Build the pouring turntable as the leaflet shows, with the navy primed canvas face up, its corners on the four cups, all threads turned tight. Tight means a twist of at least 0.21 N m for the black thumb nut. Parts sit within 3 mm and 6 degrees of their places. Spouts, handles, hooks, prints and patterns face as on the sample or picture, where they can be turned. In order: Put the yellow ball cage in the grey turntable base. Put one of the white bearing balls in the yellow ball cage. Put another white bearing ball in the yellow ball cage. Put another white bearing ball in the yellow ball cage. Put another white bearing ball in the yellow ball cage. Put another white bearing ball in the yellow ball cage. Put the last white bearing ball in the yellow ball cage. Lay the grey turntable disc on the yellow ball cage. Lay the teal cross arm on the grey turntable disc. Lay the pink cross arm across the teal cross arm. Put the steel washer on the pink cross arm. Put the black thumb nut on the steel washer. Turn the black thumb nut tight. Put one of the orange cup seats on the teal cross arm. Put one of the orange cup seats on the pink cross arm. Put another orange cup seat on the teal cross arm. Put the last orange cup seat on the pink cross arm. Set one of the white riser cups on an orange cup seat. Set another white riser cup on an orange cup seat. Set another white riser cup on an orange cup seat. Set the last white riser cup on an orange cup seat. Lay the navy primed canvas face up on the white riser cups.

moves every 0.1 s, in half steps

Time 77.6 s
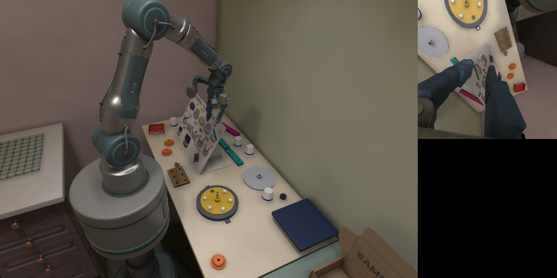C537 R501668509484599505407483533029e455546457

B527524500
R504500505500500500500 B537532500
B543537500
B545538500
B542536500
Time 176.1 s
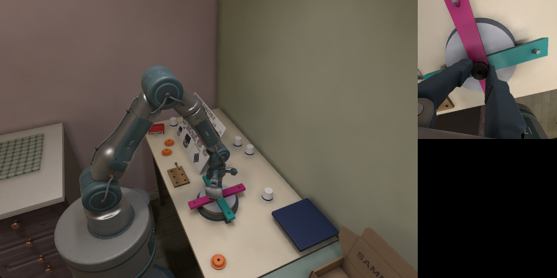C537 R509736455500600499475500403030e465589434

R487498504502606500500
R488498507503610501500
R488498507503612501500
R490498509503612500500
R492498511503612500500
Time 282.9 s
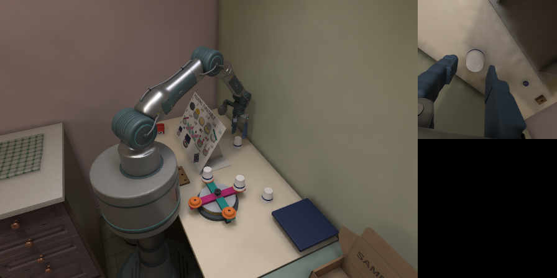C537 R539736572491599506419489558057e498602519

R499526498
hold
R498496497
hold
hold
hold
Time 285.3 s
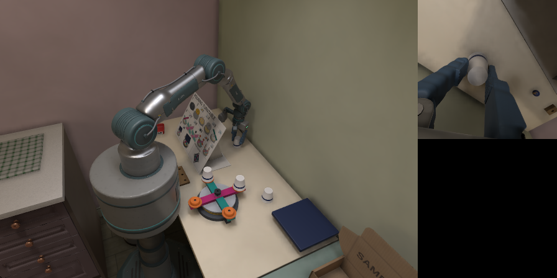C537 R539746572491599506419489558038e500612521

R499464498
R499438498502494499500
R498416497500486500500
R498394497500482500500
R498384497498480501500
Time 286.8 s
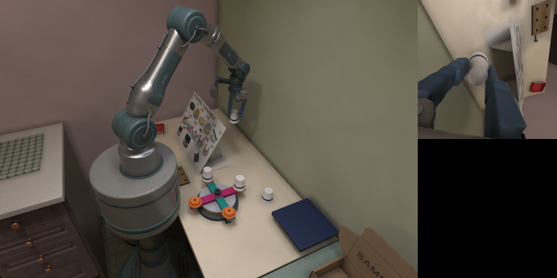C537 R528683543490599503402490515038e479558492

R463430404498478500500
R463430406498478500500
R463430406498478500500
R463434407498478502500
R464450412498480502500
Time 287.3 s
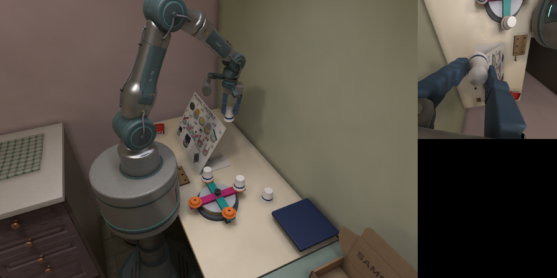C537 R519666520490599501401490495038e464545473

R469472423498482500500
R482502448498486500500
R491522475498490500500
R497522494
R498508498
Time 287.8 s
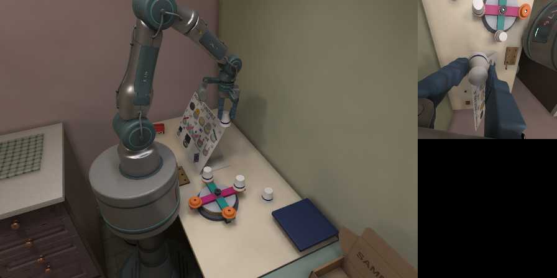C537 R514666509489599499402489485038e460542468

hold
hold
hold
hold
B495494500
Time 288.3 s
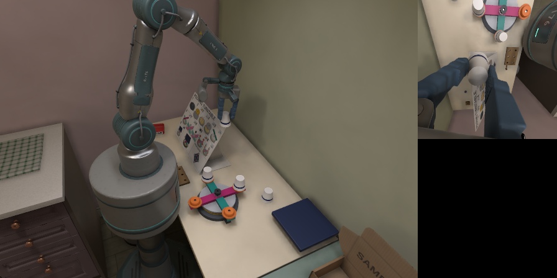C537 R515666509489599498402489485038e460542468

B486484500
B476473500
B468463500
B462456500
B459452500
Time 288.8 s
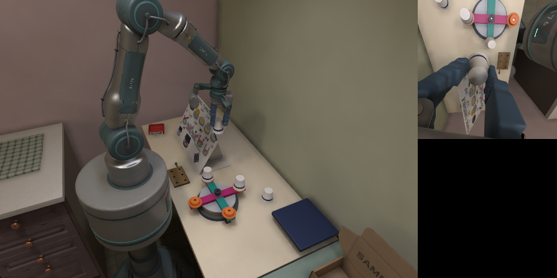C537 R504666492489599498402489485038e450542451

B458452499
B461454499
B466460500
B473469500
B482480500
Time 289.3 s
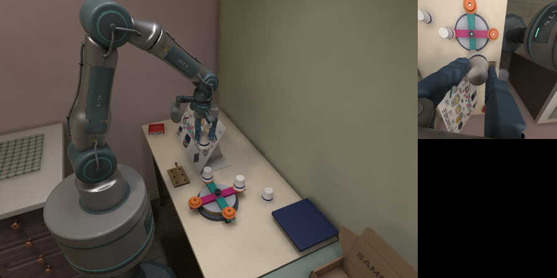C537 R490666468490599499402490485038e436542428

B492491500
hold
hold
hold
R494496497500500500500
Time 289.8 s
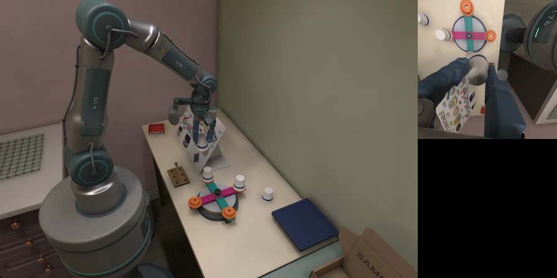C537 R489667466489599498402489485038e434542425

hold
hold
hold
hold
R498506498e502508500
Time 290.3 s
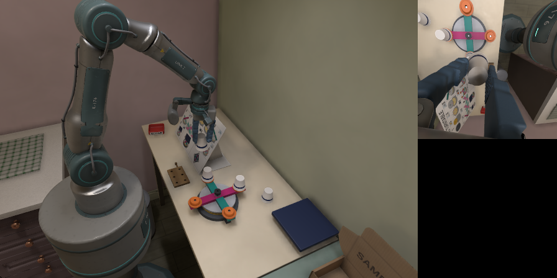C537 R488666466489599498402489485038e434542425

R496518497e502522500
R496534497e502538500
R498546498e504546503
R498556498e509550505
R498550498e508548503
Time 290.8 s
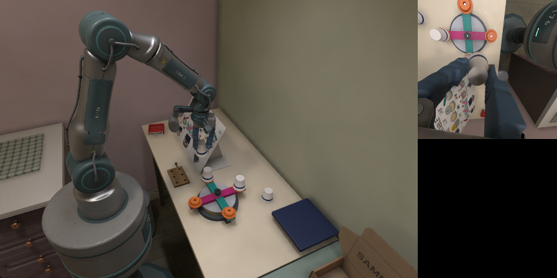C537 R488676466489599498402489485038e435551426

R498542498e502546500
R498540498e500546500
R498542498e502546500
R498542498e502546500
R498542498e502546500
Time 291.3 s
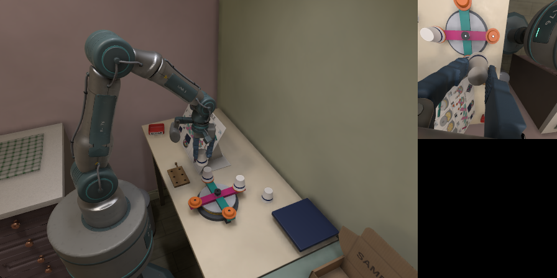C537 R488687466489599498402489485038e435563426

R498542498e502546500
R498540498e502546500
R498532500e496544497
R498518500e494532497
hold
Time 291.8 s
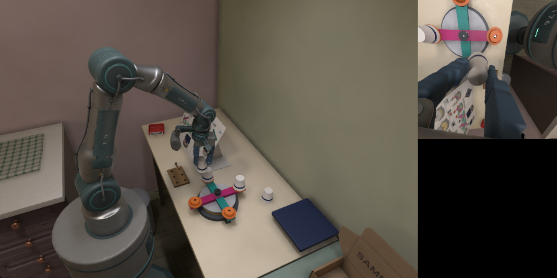C537 R488697466489599498402489485038e434573425

R498498498
hold
hold
hold
R492494485500496500500
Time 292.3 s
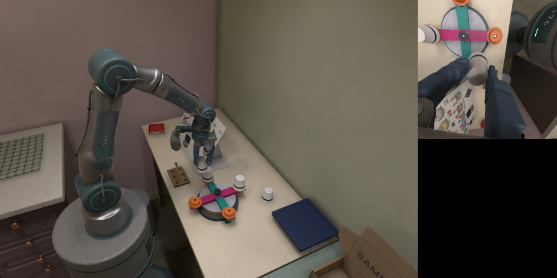C537 R488697466489599498402489485038e434573425

R486496470500490500500
R480522450500486500500
R475556438500482500500
R473578435500480500500
R474582438500480498500
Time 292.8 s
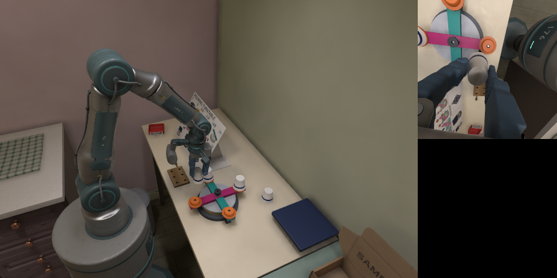C537 R483707454489599498405489472038e434573423

R478578448499482498500
R483570461498484499500
R489554477498488499500
R494538489500492500500
R498518495
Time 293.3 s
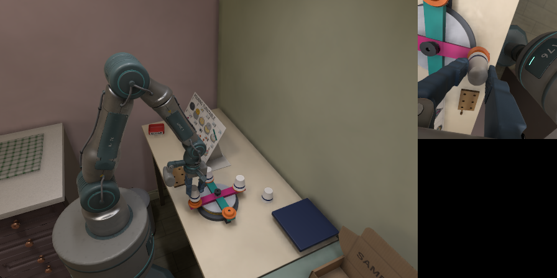C537 R480723446490599496409489460038e443577426

R499506497500498500500
hold
hold
R498496499
hold
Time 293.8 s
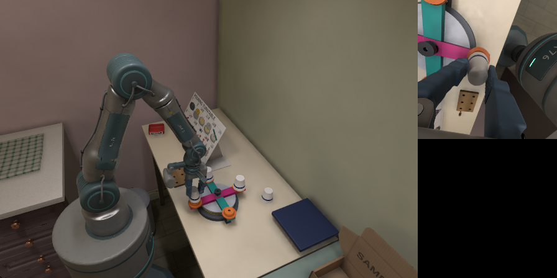C537 R480724446490599496409489460038e444577427

hold
hold
R497498492
R497500488
R496506489
R498514495
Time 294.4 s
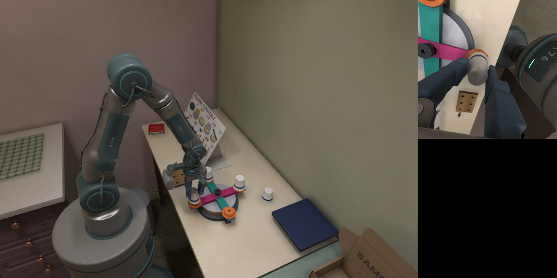C537 R480725444490599496409489460038e445577426

R499522497
R498526499
R498520499
hold
R502514501
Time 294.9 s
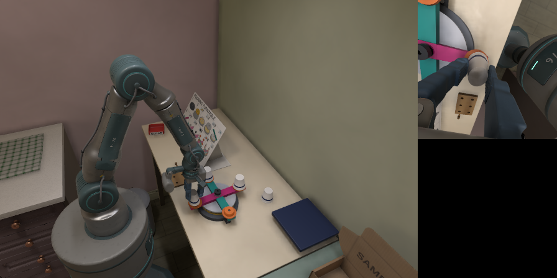C537 R479727444491600497409491460038e447579427

hold
R502512501
R502500501
R500488500
R500486500
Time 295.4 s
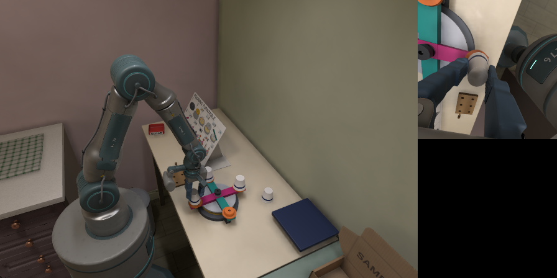C537 R480726444490599496409489460038e447578427

R500490500
hold
R498496499
hold
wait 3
R501502498
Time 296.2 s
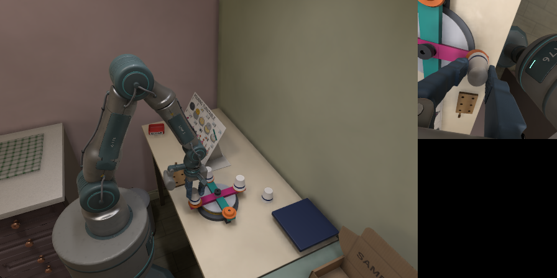C537 R480726444490599496409489460038e446578427

R501506498
R501510498
R498512499
R496514498
R495516498
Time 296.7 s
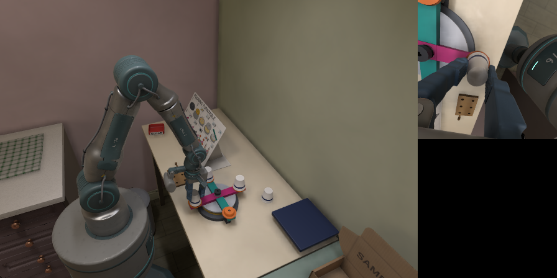C537 R480729444490599496409489460039e448579428

R495510498
R496504498
hold
hold
R498498499
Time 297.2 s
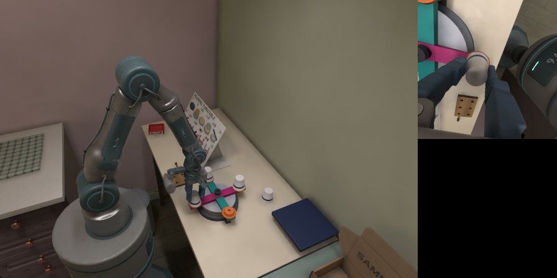C537 R480730444490599496409489460041e449580428

R496496500
R496498500
R496502498
hold
hold
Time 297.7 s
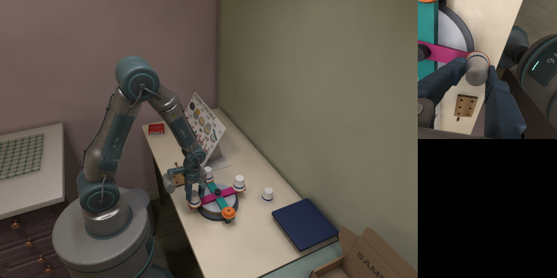C537 R480730444490599496409489460041e449580428

R498500499
hold
R498500499500500500513
hold
hold
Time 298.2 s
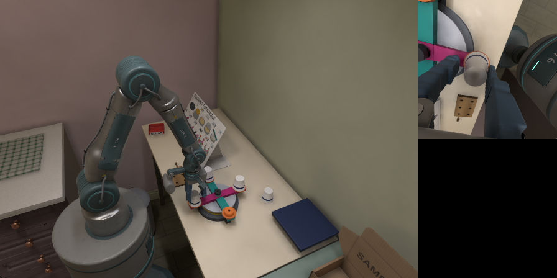C537 R479730444490599496409489460054e449580429

hold
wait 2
R496486498500500500503
R495472498
R495454498
R499442497
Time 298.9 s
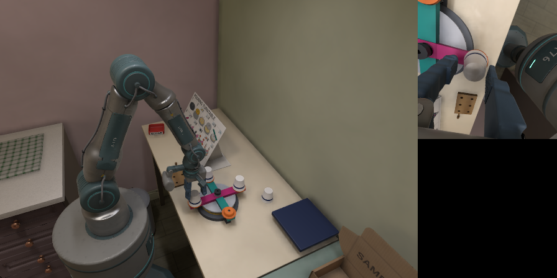C537 R479725444490599496409489460057e445578426

R516438498500504500500
R538446497500510500500
R572470499500514500500
R598494497500516500500
R611510499500516500500
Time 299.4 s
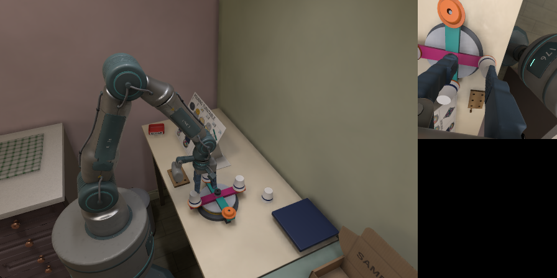C537 R492716444489599497406489468057e445577423

R610516500500516500500
R608518504501518498500
R607518509501518498500
R609518518500516498500
R607518527498516498500
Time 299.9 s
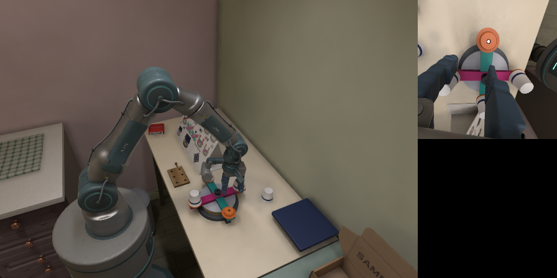C537 R521720446488599498402488482057e465588426

R603518535500516498500
R601518542500516498500
R599518547500518498500
R595518553500518498500
R593520556500516496500
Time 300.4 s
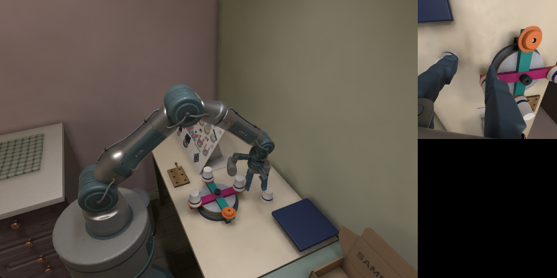C537 R547726457488599499401488497057e481606432

R588524555502516496500
R574534546502514498500
R555542535502512498500
R531544520500510498500
R513536509
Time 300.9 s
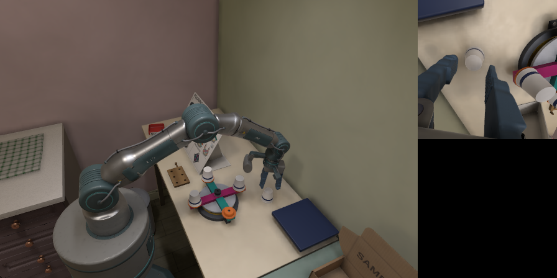C537 R564734467488599501401488508057e492625438

R502520502502504498500
hold
hold
hold
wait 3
R496496500
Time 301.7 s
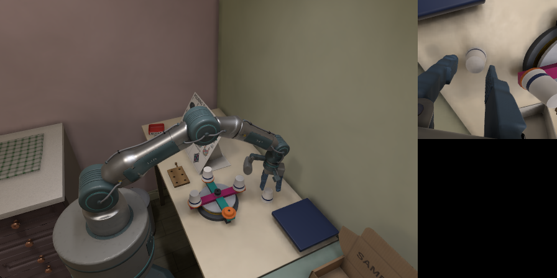C537 R565738468489599501401489510057e493627438

hold
hold
hold
R497502494
R497510490
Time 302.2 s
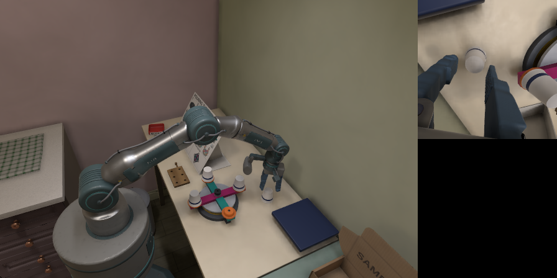C537 R564738467489599501401489510057e493627438

R499522492
R502530496
R500532498
R500528498
R498514498
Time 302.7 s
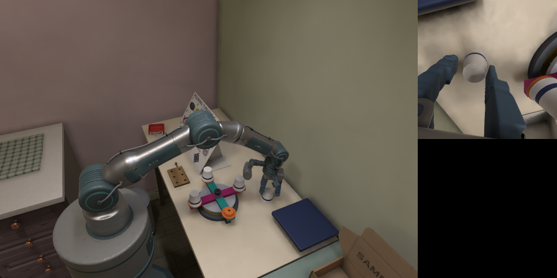C537 R565746467489599501401489510057e495631438

R498504498
hold
hold
R498498498500500500479
hold
hold
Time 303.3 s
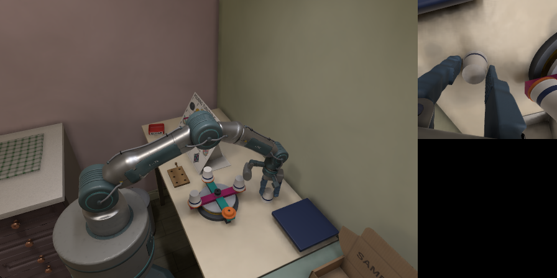C537 R565746467489599501401489510044e495632439

hold
hold
hold
hold
hold
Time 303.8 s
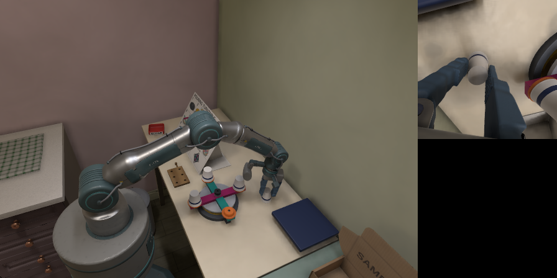C537 R565746467489599501401489510039e495632439

R498484498500500500497
R498468498
R489450493500512500500
R478442486500524500500
R462442475500532500500
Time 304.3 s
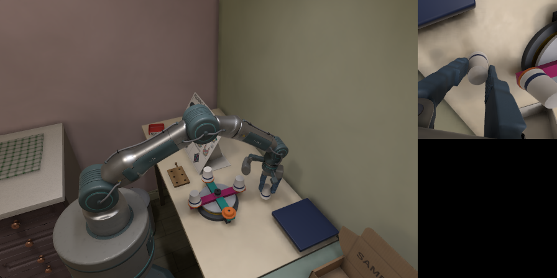C537 R563738466489599502402489518038e492625437

R451450466500536500500
R441460461500536500500
R438466459500536500500
R436470458501536502500
R436470457501536502500
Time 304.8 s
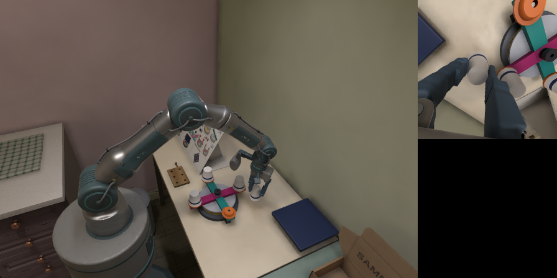C537 R549729457491599506413489548038e482606430

R437470457500536500500
R437470457498536501500
R436470457500536503500
R437472459501536502500
R436474456500536500500
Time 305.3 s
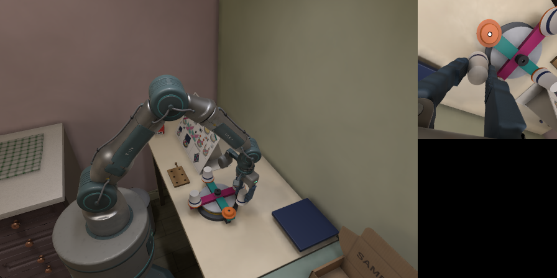C537 R532721445493599509435489575038e470592423

R436480458499536501500
R439494461499534502500
R448510466499530502500
R466524479500524500500
R485526490500518500500
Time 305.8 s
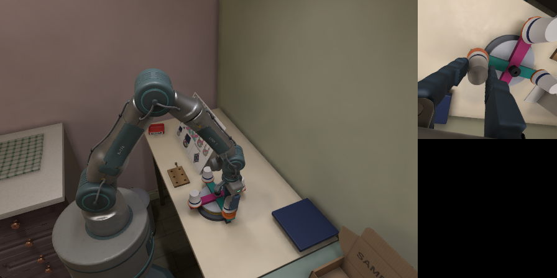C537 R520723437496599510457489590038e462585418

R496518498500510500500
R498506499
hold
hold
hold
R499502502
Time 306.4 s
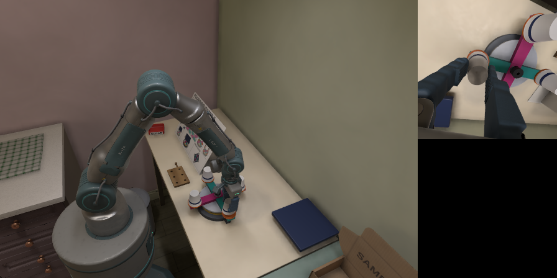C537 R519725437496599510460489591038e463586418

R499506502
R499510502
R499512502
R497516501
R497516501
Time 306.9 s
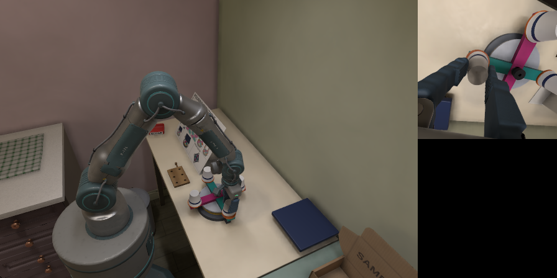C537 R520728438496599510460489591038e466588419

hold
hold
R497500501500500500504
hold
hold
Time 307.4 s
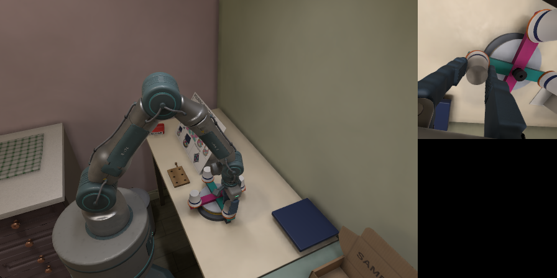C537 R520729438496599510460489591040e466588420

hold
R496500498
hold
hold
hold
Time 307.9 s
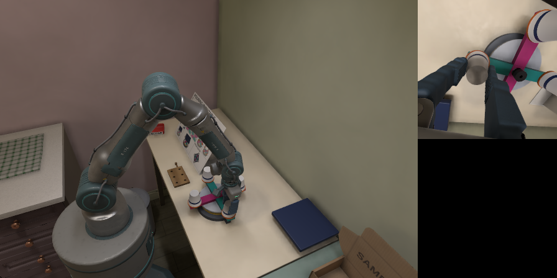C537 R519729438496599510460489591040e466588419

R498500499500500500514
hold
hold
hold
hold
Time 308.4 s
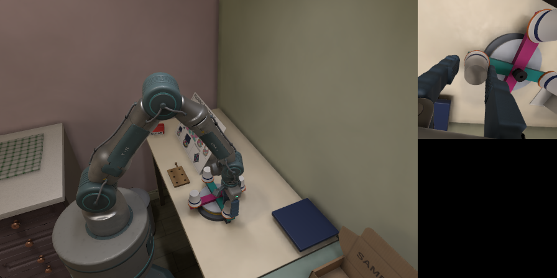C537 R519729438496599510460489591054e467589419

hold
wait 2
R497486501
R497472503
R497454503
R497448503
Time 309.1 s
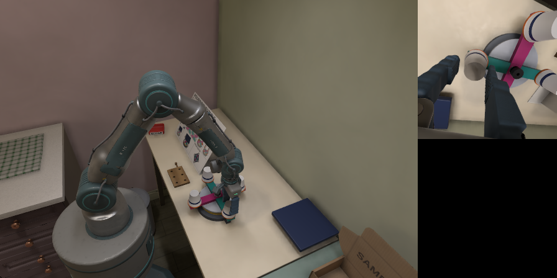C537 R519725438496599510460489591054e463586419

R497462501
hold
hold
hold
hold
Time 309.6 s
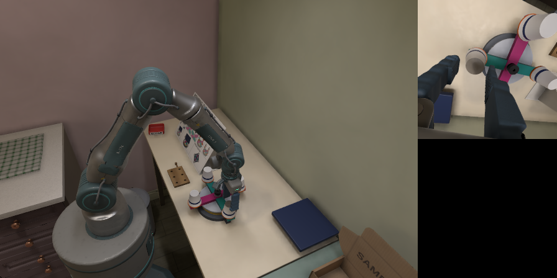C537 R519720438496599510460489591054e461584418

hold
R503482499509512504474
R511470496517522505500
R523472490523528507500
R532486486525530507500
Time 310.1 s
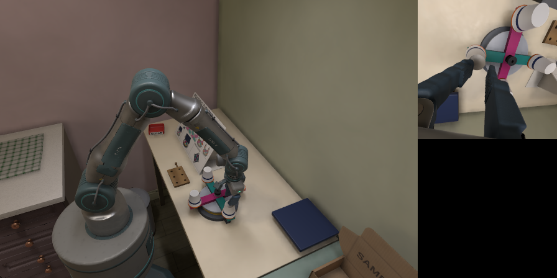C537 R521716438494598520472479594028e460584415

R536500486525530506500
R537506484524530504500
R535508484524530502500
R536510484524530501500
R537512487526530500500
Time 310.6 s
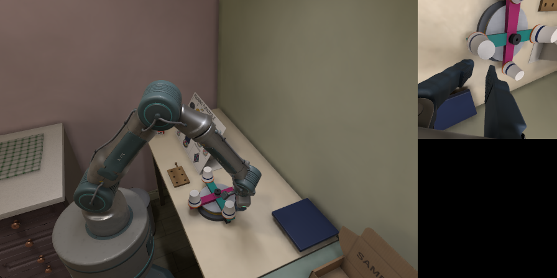C537 R532718433500590544501456590028e468589407

R536514487526530499500
R538512485524530497500
R537512483524530496500
R538512485523530493500
R538512485523530492500
